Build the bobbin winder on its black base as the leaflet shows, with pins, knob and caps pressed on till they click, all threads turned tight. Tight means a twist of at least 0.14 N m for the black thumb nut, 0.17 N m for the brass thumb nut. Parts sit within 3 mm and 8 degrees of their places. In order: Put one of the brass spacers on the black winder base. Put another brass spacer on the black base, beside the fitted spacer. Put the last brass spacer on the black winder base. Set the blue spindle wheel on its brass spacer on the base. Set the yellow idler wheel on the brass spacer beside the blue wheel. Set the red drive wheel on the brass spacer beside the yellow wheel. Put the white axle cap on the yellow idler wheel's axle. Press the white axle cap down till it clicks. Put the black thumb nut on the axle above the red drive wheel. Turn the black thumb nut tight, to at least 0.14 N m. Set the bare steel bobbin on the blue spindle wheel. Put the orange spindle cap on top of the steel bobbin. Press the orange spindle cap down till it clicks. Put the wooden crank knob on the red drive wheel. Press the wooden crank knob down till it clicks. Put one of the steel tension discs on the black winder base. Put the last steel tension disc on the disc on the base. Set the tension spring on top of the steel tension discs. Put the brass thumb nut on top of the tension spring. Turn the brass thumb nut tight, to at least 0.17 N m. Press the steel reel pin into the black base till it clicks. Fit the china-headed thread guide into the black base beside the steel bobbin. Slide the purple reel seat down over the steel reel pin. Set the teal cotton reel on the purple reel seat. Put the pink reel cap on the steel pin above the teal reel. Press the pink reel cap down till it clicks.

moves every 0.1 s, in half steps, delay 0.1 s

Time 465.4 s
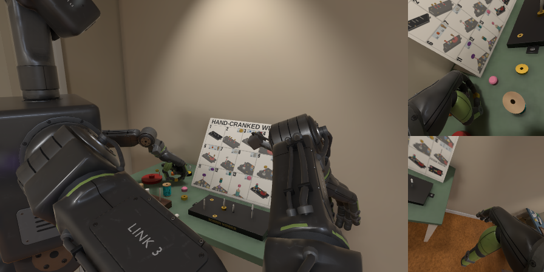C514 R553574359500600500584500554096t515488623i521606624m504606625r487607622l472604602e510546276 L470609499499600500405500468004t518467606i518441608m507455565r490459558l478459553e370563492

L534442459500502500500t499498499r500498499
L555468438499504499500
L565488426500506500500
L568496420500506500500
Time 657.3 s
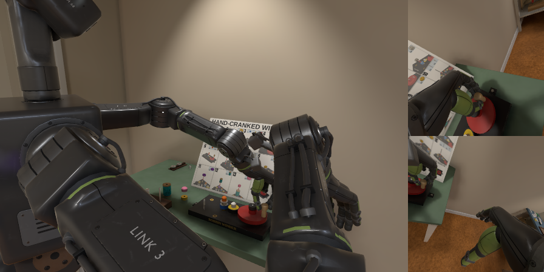C514 R553574359500600500584500554096t515488623i521606624m504606625r487607622l472604602e510546276 L544597424499600500405500468017t515469624i524436625m506438625r490457556l478458551e463534467

Lt500506500i500494500m500494500r500501504l500500503
Lt500504500i500498500m500497500l500501503
Lt500501500r500501506l501502506
L496486501500500497500
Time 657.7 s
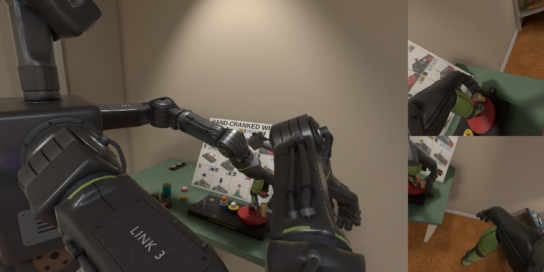C514 R553574359500600500584500554096t515488623i521606624m504606625r487607622l472604602e510546276 L543597424499600500405500468029t515475624i524431625m506431625r490459560l478459554e463534467

L496468501r500501505l500500503
L496464501502500490500r500500502l500500502
L493478501504500478500r500500502
L492492500506500471500
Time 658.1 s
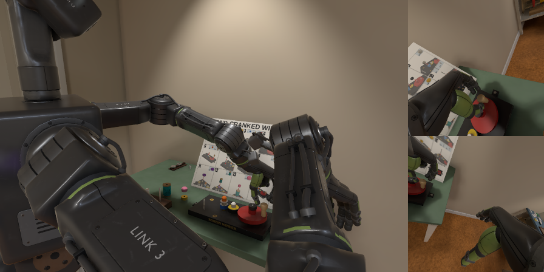C514 R553574359500600500584500554096t515488623i521606624m504606625r487607622l472604602e510546276 L543592424505600502406505468028t515475624i523432625m506432625r490460565l478460558e462532468

L492496500506500468500
L492498500506500468500l501500501
L490498501505500469500e491516511
L490498501506500471500e494516505
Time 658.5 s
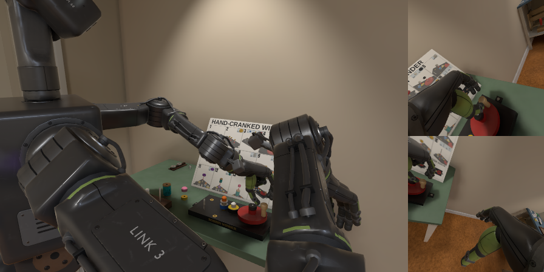C514 R553574359500600500584500554096t515488623i521606624m504606625r487607622l472604602e510546276 L543591424529596506410529469028t515475624i523432625m506432625r490460566l478461559e459535472

Re500502500 L493498501507500469500e494522505
L493500501506500468500
L492500500506500468500
L494494500504500475500
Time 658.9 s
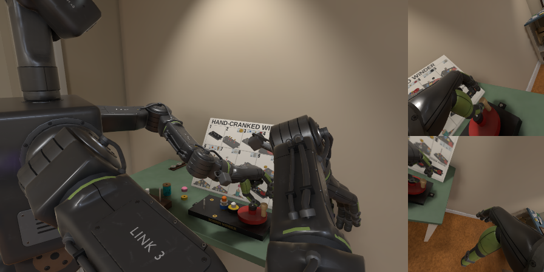C514 R553574359500600500584500554096t515488623i521606624m504606625r487607622l472604602e510546276 L542591424550586510419550470028t515475624i523432625m506432625r490460566l479461560e457539474

hold
L497498500
L497498500
hold
Lt504498500i501496501m500499501
Lt528487498i502476500m501486504r500501505l500501501
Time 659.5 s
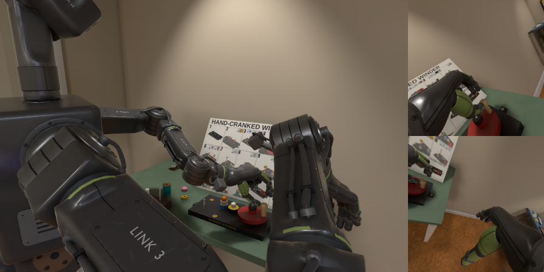C514 R553574359500600500584500554096t515488623i521606624m504606625r487607622l472604602e510546276 L542590424556582511423557471028t515475624i523432625m506432625r490460566l479461560e456543474

Lt547466485i503452492m500460503r499491534l499500516
Lt547449469i502438478m499431487r494449554l493479540
Lt522440457i501453475m498434476r493405532l483436537
Lt497451462i500473480m498460478r494410502l481422512
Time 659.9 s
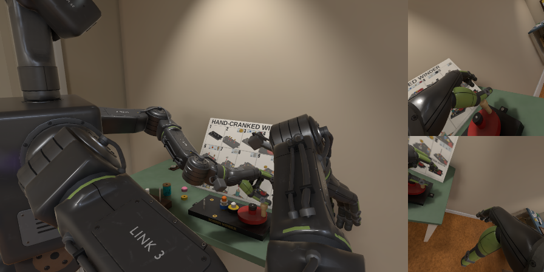C514 R553574359500600500584500554096t515488623i521606624m504606625r487607622l472604602e510546276 L542590424556582511423557471043t561446612i526385619m506391629r489451602l478460578e456543474

Lt486470476i500490490r497443478
Lt491489492i499499500m499498498l497477487
Lt496505505i493522518m499517511r500502501l500496497
Lt495521513i490555529m499570516r503549520l502517509
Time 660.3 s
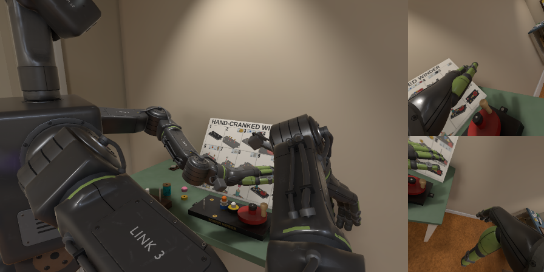C514 R553574359500600500584500554096t515488623i521606624m504606625r487607622l472604602e510546276 L542590424556582511423557471027t559397574i526359600m504352607r482358601l460384592e456543474

Lt484535513i492579522m501599484r506591500l510558508
Lt472544503i497570507m503581456r507589462l516575480
Lt470539494i501541498m502537452r505552450l514557462
Lt479526494i501517496r502514467l509522464
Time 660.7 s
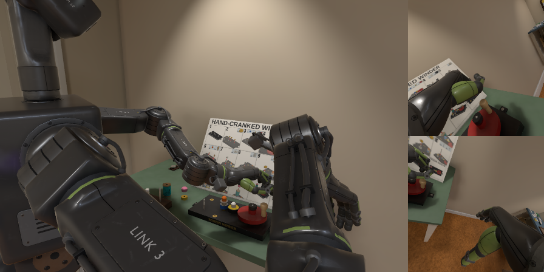C514 R553574359500600500584500554096t515488623i521606624m504606625r487607622l472604602e510546276 L542590424556582511423557471000t543429588i516435628m505449599r488446603l468440599e456543474

Lt491511496l504503484
Lr500500494l501500494
L496502501501500499500t498502498i500501500l500499496
L496508501
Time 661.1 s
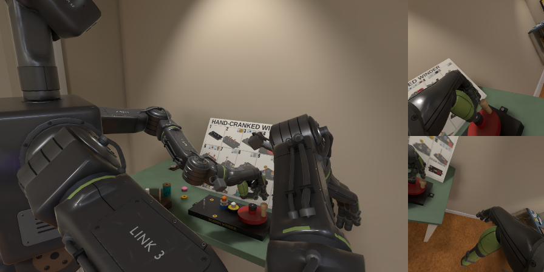C514 R553574359500600500584500554096t515488623i521606624m504606625r487607622l472604602e510546276 L542590424556582511423557471000t524454582i517452624m506456574r490460570l478462563e456543474

L496510501
Lt499501500
hold
hold
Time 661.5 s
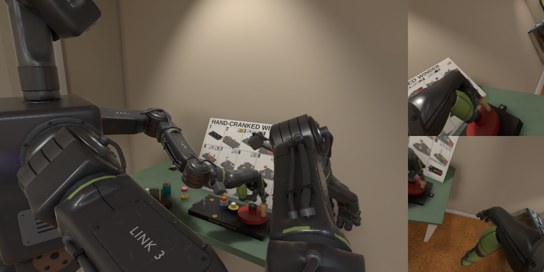C514 R553574359500600500584500554096t515488623i521606624m504606625r487607622l472604602e510546276 L542592424557582512423557472000t521456580i517452625m506457574r490460566l477461560e456544474

L497500500
L497506500
L497512500
L496512501
L496514501
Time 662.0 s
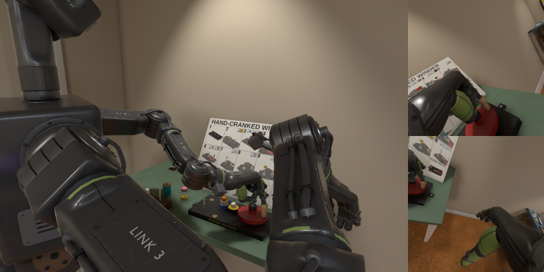C514 R553574359500600500584500554096t515488623i521606624m504606625r487607622l472604602e510546276 L542594424557581512423558472000t521456580i517451625m506456574r490460566l477461560e456545474

L494516502i500502499
L494520502
L496524504
L497526503i501505499
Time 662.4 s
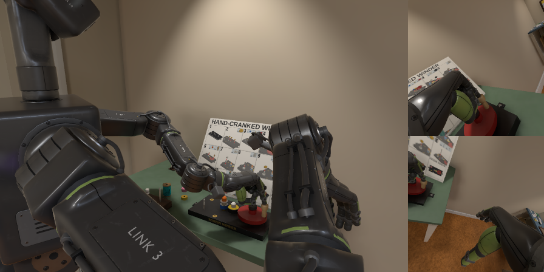C514 R553574359500600500584500554096t515488623i521606624m504606625r487607622l472604602e511546276 L542595424558581512424559472000t521456580i516447626m506456574r490460566l477461560e456547474

L496528504i501507498
Li501508498
L498526504
Li502510497
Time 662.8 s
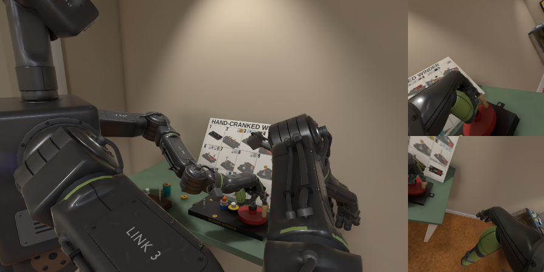C514 R553574359500600500584500554096t515488623i521606624m504606625r487607622l472604602e511546276 L541595424559580512425559472000t521456580i516444627m506457574r490460566l477461560e456548474

Li502511497
Li502512496
L503498503500500503500i502513496
L504494504500500506500i502514496
L505486506i502512496
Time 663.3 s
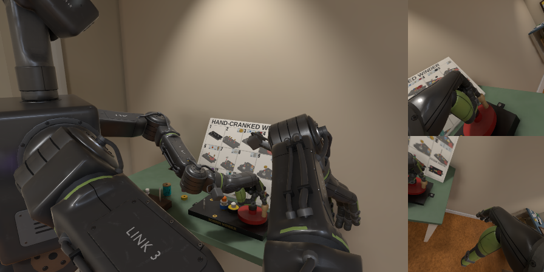C514 R553574359500600500584500554096t515488623i521606624m504606625r487607622l472604602e511546276 L541594424559580512424559472000t521456580i517447626m506457574r490460566l477461560e456547474

L500464506i502511495
L496458501i502509496e503472503
L494474500i500499500
L497492500i498494503
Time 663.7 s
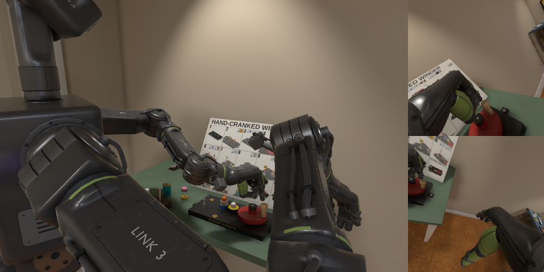C514 R553574359500600500584500554096t515488623i521606624m504606625r487607622l472604602e511546276 L542589425557582512423558472000t521456580i519461621m506457574r490460566l477461560e456543475

hold
Li498495502
Li499497501
hold
